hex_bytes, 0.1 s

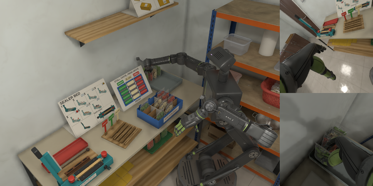R -2 1256 1984, -34 93 15, 49 4 87, 34, tips 15 22 124, 24 71 125, 6 71 125, -10 40 66, -21 39 59. L 227 1016 988, 0 100 0, 100 0 2, 96, tips 15 12 123, 21 -106 124, 4 -106 125, -13 -107 122, -28 -104 102. Base. Camera 1361, -2 60 80, 100 4 0

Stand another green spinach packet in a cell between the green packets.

800800800800800800B3F80082F7FE7DC7AA7FF7E67BC801800800800800800800800800800800800800000800800800800800800800800800800800800800800800800800800
